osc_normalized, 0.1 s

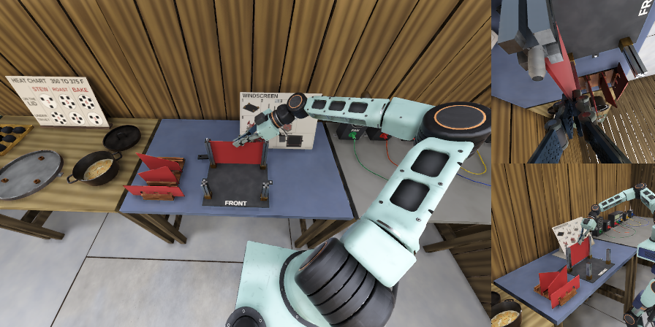R 481 277 185, -12 75 -65, -99 -16 0, 2. Head 11 54. Camera -8 149 730, 58 11 -81, 19 -98 0

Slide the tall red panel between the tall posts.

[0.000, 0.000, 0.000, 0.000, 0.000, 0.000, 0.74, 0.000, 0.000]
